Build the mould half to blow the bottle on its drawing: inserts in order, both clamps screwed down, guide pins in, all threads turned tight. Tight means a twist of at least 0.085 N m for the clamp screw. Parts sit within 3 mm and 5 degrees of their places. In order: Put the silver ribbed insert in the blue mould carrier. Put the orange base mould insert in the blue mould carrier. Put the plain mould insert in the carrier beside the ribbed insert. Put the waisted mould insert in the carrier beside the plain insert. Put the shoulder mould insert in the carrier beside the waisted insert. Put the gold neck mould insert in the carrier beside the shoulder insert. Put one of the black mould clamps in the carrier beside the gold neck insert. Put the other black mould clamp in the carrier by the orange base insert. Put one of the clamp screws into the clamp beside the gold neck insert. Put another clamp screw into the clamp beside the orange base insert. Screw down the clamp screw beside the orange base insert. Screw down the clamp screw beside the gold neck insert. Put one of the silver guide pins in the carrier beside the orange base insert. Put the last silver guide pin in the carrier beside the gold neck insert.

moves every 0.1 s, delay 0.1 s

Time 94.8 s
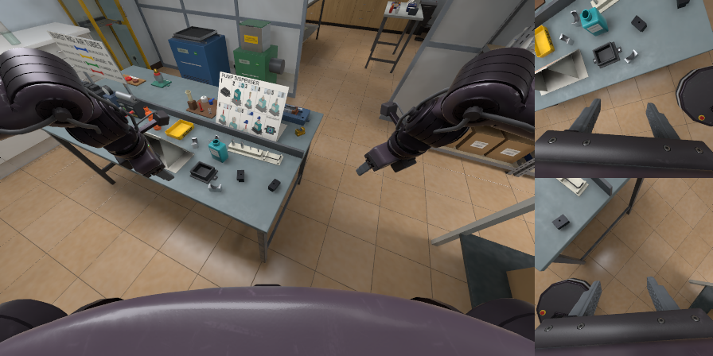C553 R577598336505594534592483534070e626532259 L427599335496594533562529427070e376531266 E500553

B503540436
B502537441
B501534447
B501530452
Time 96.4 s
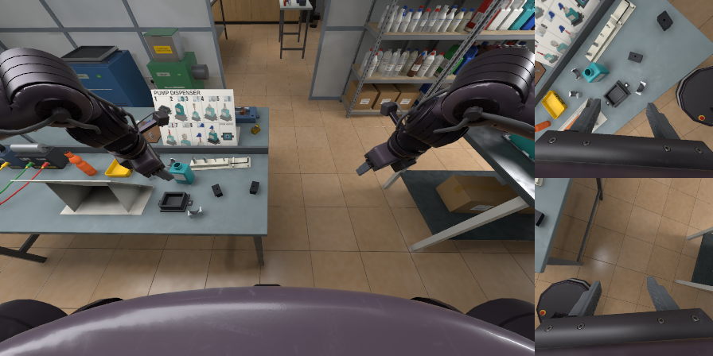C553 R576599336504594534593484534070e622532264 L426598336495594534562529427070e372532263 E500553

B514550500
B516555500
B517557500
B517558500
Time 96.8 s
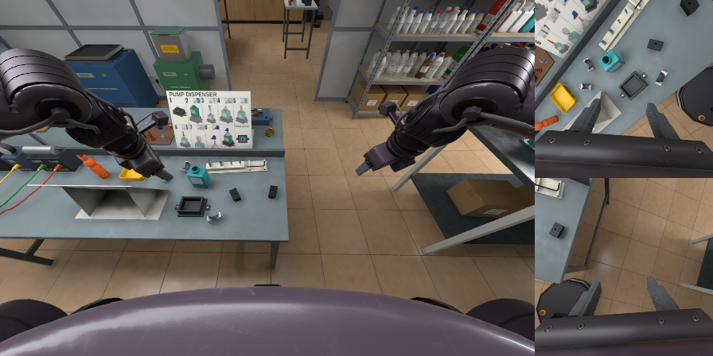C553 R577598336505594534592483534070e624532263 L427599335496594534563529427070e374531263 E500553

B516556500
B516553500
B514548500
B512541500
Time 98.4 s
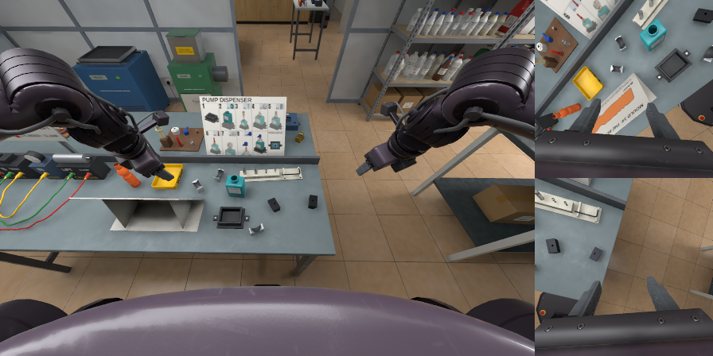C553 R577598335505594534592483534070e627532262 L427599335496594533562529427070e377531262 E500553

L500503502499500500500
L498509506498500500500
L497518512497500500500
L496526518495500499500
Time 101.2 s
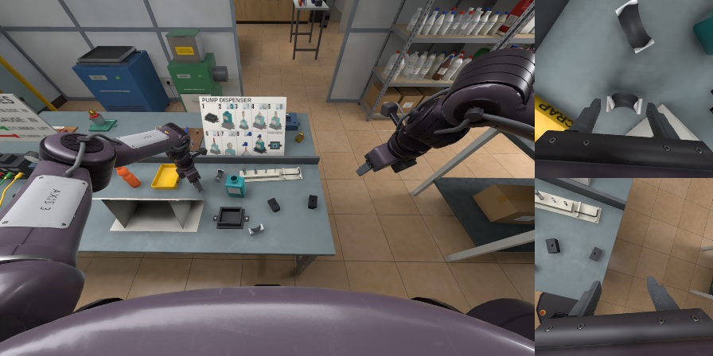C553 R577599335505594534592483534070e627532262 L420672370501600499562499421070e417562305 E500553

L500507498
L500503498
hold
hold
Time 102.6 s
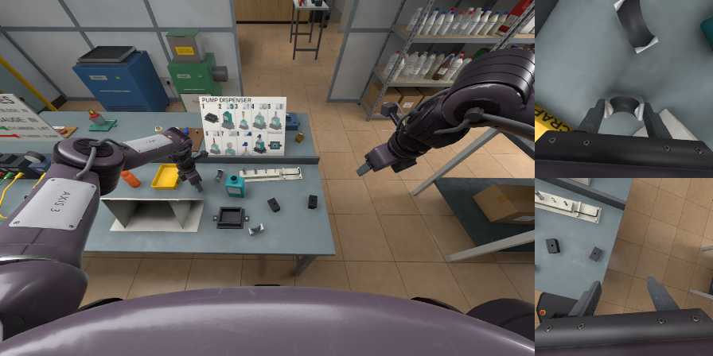C553 R577599335505594534592483534070e627532262 L420674370500600499562499421056e417564305 E500553

L499499498501500500490
R496500498 L500498498500500500490
R492502497 L500495498499500500490
R483506495500500501500e493490510 L500489498500500500500
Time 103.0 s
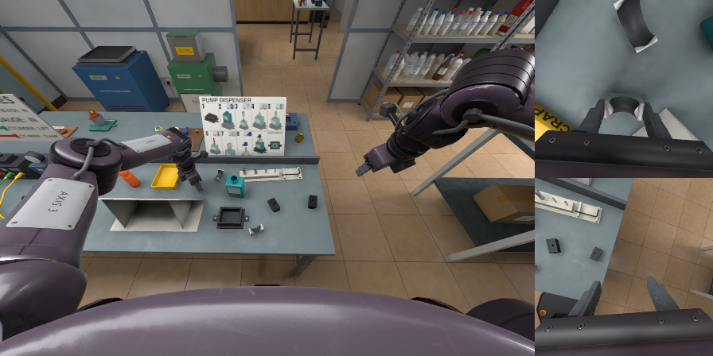C553 R576599335505594534592483534070e627532263 L420673370500600499562499421056e417563305 E500553

R472511493500500502500e490486515 L500482498
R462515491500500502500 L499472496
R454520489500500503500 L500463493501500500500
R451523488500499503500 L501456488503500500500
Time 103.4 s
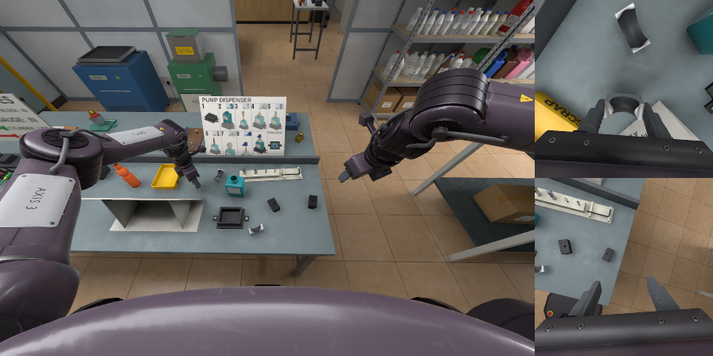C553 R560606332501594533593486534070e621527272 L420662368500600501562501421056e409554303 E500553

R453524488500499503500e472493537 L502451482504500500500
R455525489500500503500e469497538 L503449478505500501500
R456527489500500503500e468507539 L504449476506500501500e470479472
R456529489500499503500 L504451474506500501500
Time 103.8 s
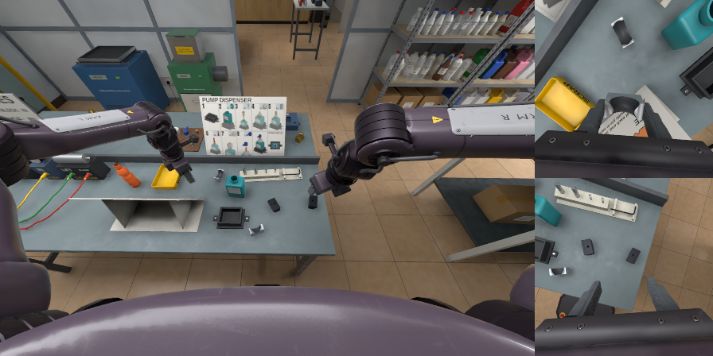C553 R539618327498594533593490535070e608526289 L422640360499600510562508422056e394542291 E500553

R456530490500499503500 L504454473506500501500
R457532490500500503500 L505456473507500501500
R457534490500500503500 L505456472507499501500
R458535490500500503500 L505456471507499501500
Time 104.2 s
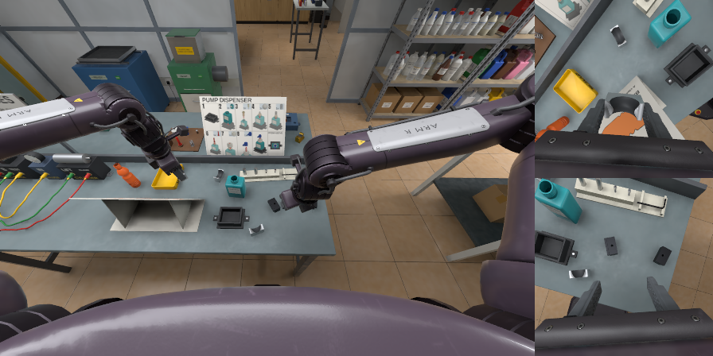C553 R519633323494594532593494535070e589534304 L424620348497598521562518424056e383536275 E500553

R459535490500500503500e457525520 L506456471507500501500e487491472
R461536490500499503500e458526515 L506461473506500501500e491489476
R463536490500499503500 L505467477505500501500e493492480
R467533492 L504476483504500501500e496493486
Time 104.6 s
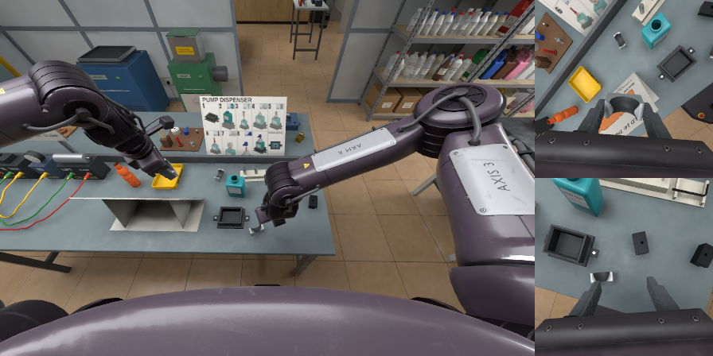C553 R501649319490594532593498536070e570546312 L426602337496595531562527426056e378533263 E500553

R472528494500500502500 L503485489502500501500e498494492
R481521495 L502493494e500496498
R490512497 L502497498500500500500
R495505498500500501500
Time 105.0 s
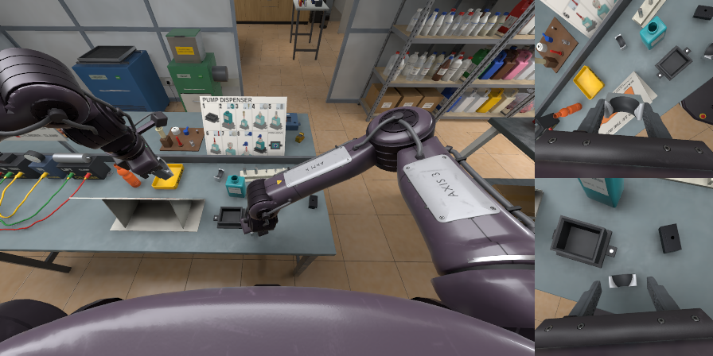C553 R492659317489594532594499535070e561554313 L426598334496594533561529427056e377532261 E500553

hold
L501499498
hold
hold
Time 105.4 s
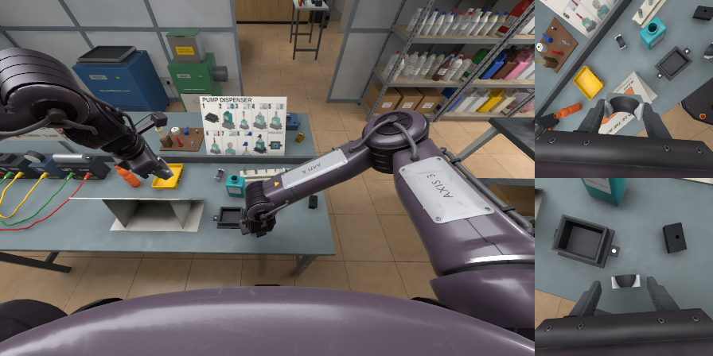C553 R491660317488594532594500535070e560554313 L426599334496594533561529427056e377532260 E500553

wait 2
R502499500 L503499499
hold
R502500499 L502498499
hold
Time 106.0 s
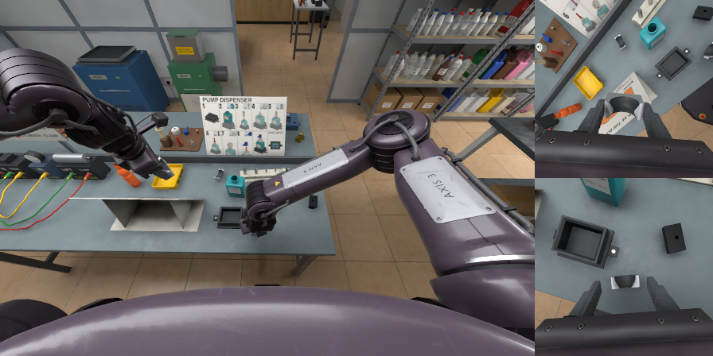C553 R491660317488594532594500535070e561554313 L426599334496594533561529427056e377532261 E500553

hold
R501505499
R501511499
R502517498
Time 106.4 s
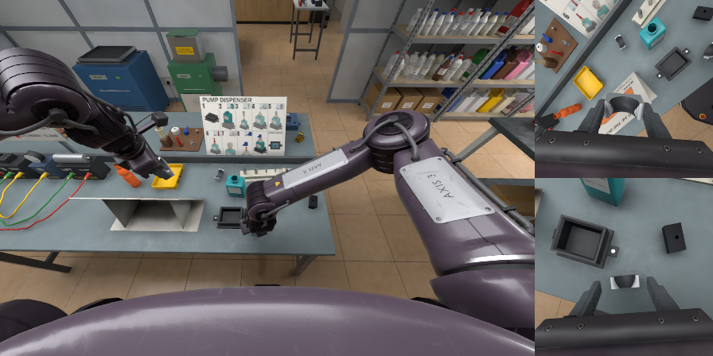C553 R491662317488594531594500535070e560556312 L426598334496594533561529427056e377532261 E500553

R502521498
R501521499
R501517499
R500512499
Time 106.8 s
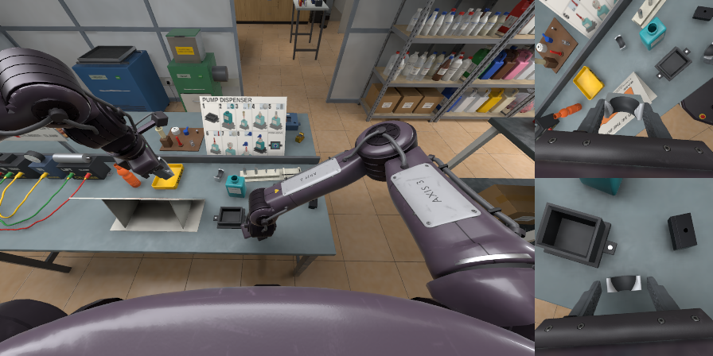C553 R492671317488594531594500535070e559562312 L426598334496594533561529427056e377532261 E500553

R501507499
R501503499
hold
R501499499
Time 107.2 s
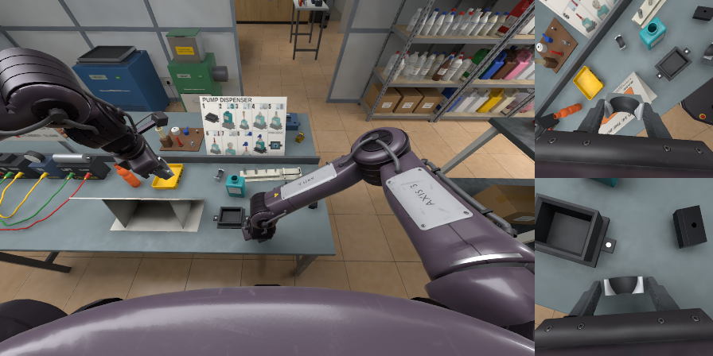C553 R492674317488594531594500535070e558563311 L426598334496594533561529427056e377532261 E500553

hold
R501499499500500500460
R501499499500500500460
R501499500500500501460
R501499500500500501460
R501499499500500500460
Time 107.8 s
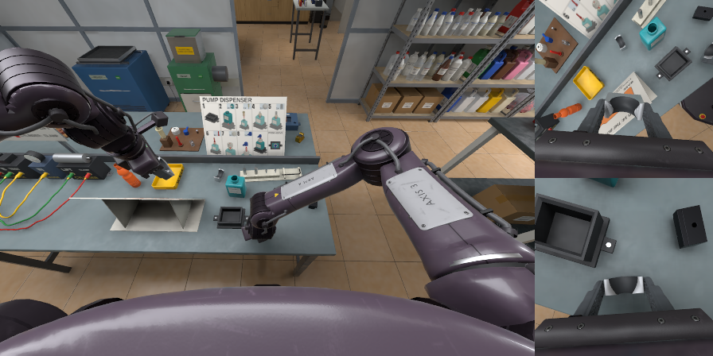C553 R492674317488594531594500535056e559563312 L426598334496594533561529427056e377532261 E500553

R500499498500500500490
R500499499500500500490
R501497499500500500490
R501493499
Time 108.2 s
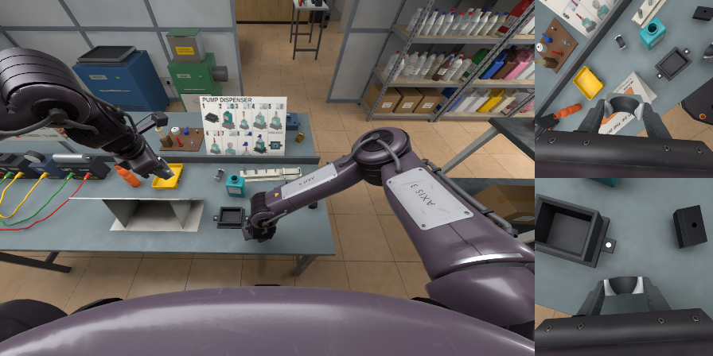C553 R492674317488594531594500535056e559563312 L426598334496594533561529427056e377532261 E500553

R501485499
R503478499501499500500
R509471499501498499500
R516466500501496498500e514472502
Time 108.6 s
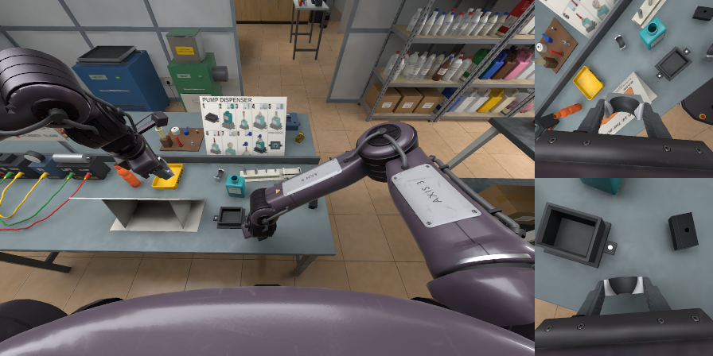C553 R492666317488594532593500536056e562557312 L426598334496594533561529427056e377532261 E500553

R528464500501493496500
R538465500501491494500
R545467500501489494500
R550469501501488493500
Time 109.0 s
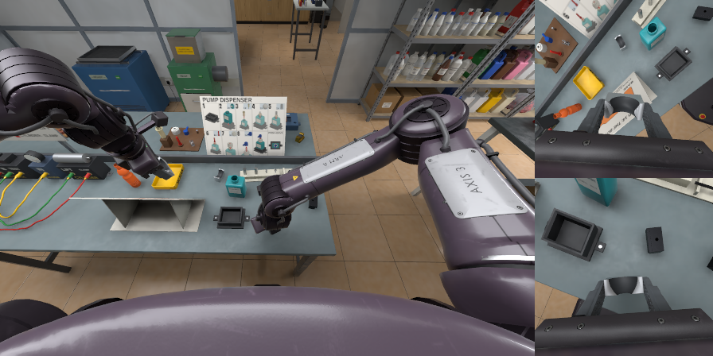C553 R506650318490594532588493547056e576542310 L427598334496594533561529427056e377532261 E500553

R553470501501488493500
R553471501501488492500
R551471501502487492500
R552471501501487492500e554489461
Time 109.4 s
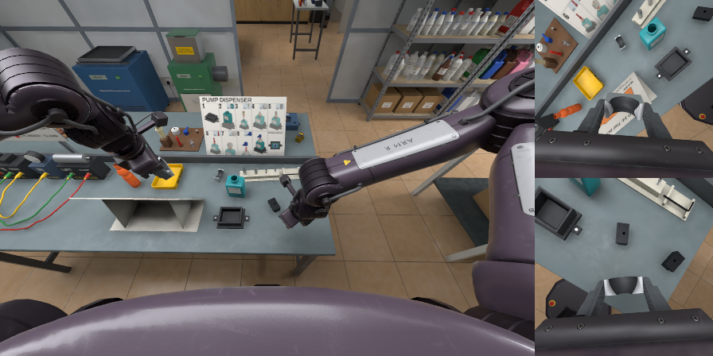C553 R528637318494594532576483563056e597530299 L426598334496594533561529427056e377532261 E500553

R552471501501487493500e558504453
R553473501501487493500e553509448
R554476501501488492500
R553477501500488492500
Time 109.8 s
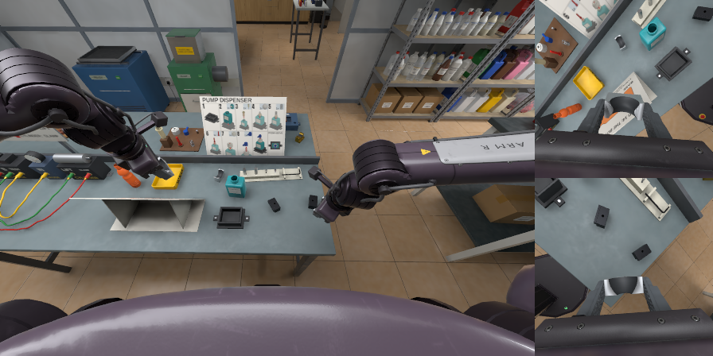C553 R551625319498594533559474576056e621533276 L426599335496594533561529427056e377532261 E500553

R552479502500488492500
R550481502500488492500
R543485501500489493500
R535489500500492495500
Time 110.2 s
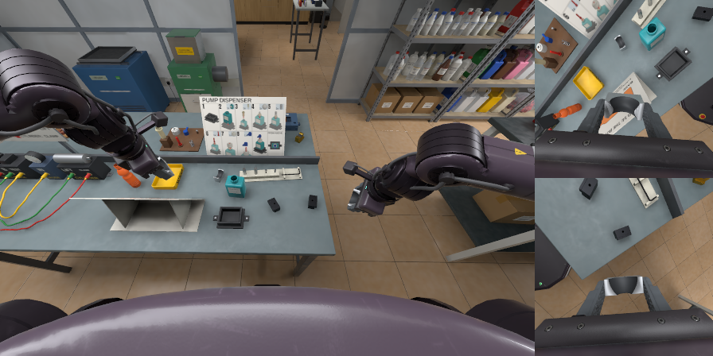C553 R573616320502594534541469586056e631542253 L426599335496594533561529427056e376532261 E500553

R524493500500495496500
R512496500500497497500
R504498500
hold
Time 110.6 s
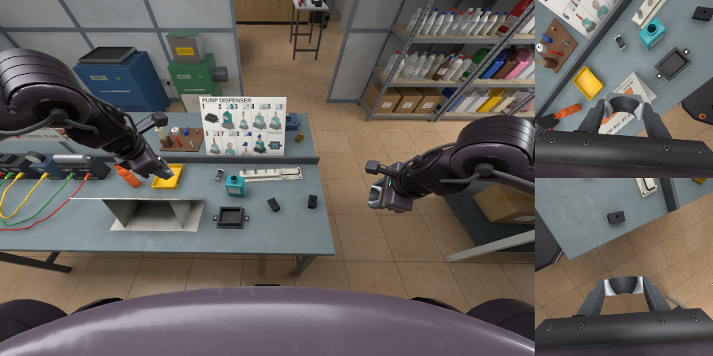C553 R582614321504594534532467589056e632545248 L426599335495594533561529427056e376532261 E500553

hold
hold
hold
hold
hold
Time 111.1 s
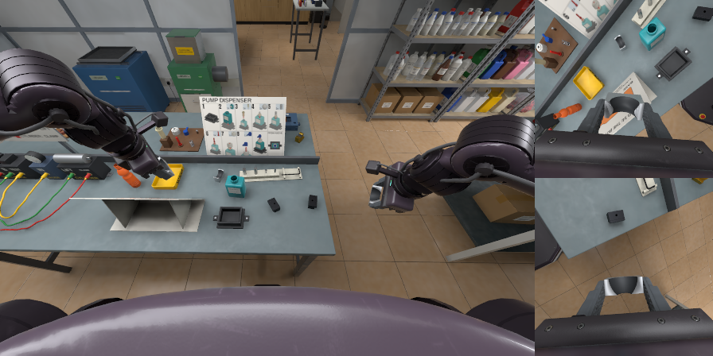C553 R582614321504594534532467589056e633545248 L426599335496594533561529427056e377532261 E500553

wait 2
B499497500
B498490500
R501499498 B496479500
B494469499
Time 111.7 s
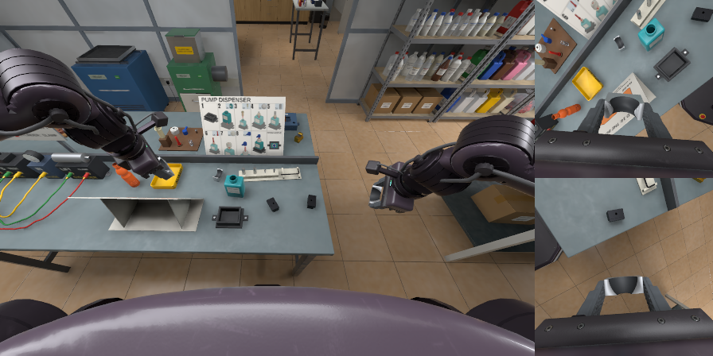C553 R583613320505594534532467589056e635545248 L427599335496594533562528427056e379532261 E500553

B491460499
B490452498
B489446498
B488444499
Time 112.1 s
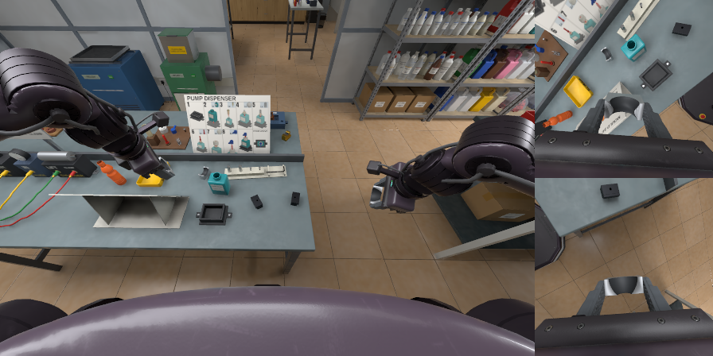C553 R582614321504594534533467588056e633546248 L427598335495594533561529426056e377532261 E500553

B488444499
B489445499
B489447499
B490453499
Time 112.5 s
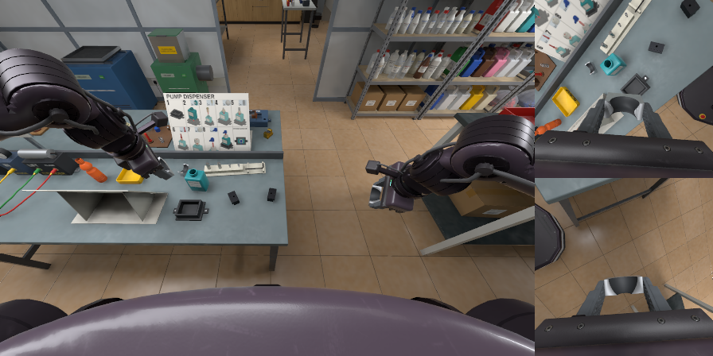C553 R582614321504594534533467589056e632545248 L426598335495594533561529427056e376532261 E500553

B491460499
B493469499
B496478499
B498489500
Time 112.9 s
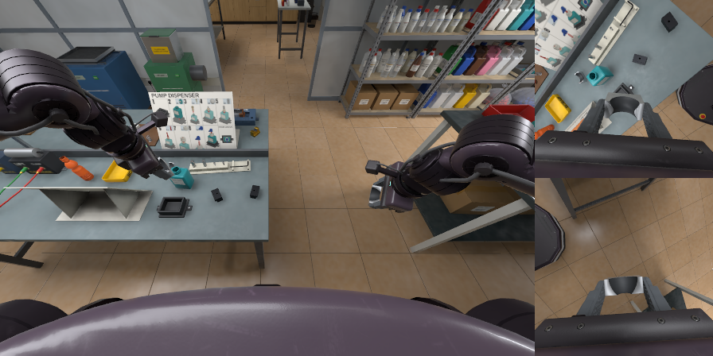C553 R581614321504594534533467589056e631545249 L425598335495594533561529427056e375532261 E500553

B500497502
B500497507
B500492513
B500487520
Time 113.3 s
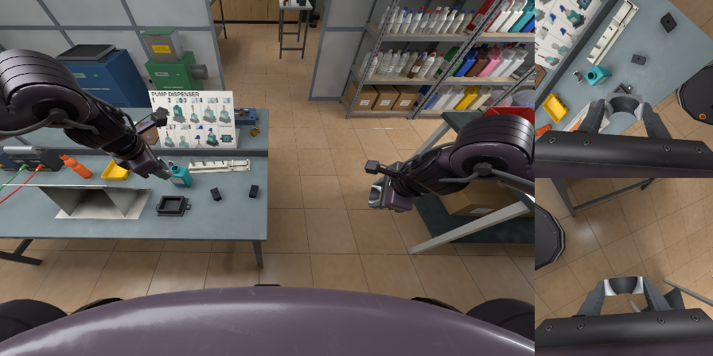C553 R582613321505594534532467589056e634545248 L426599335496594533562528427056e378532261 E500553

B500482527
B501478533
B501475539
B501471545
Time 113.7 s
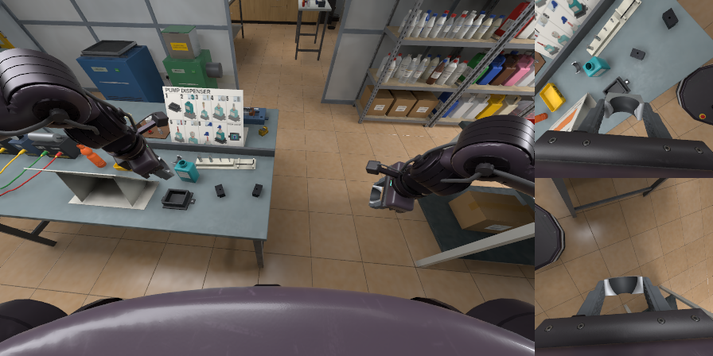C553 R582614321504594534533467589056e632545248 L426598335495594533561529427056e376532261 E500553

B501468550
B502465555
B503462561
B503459565
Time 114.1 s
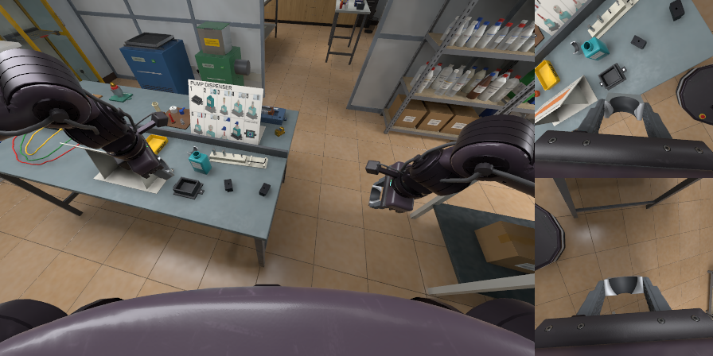C553 R582614321505594534532467589056e633545248 L426599335496594533561529427056e377532261 E500553

B502456568
B503454572
B504452575
B503451577
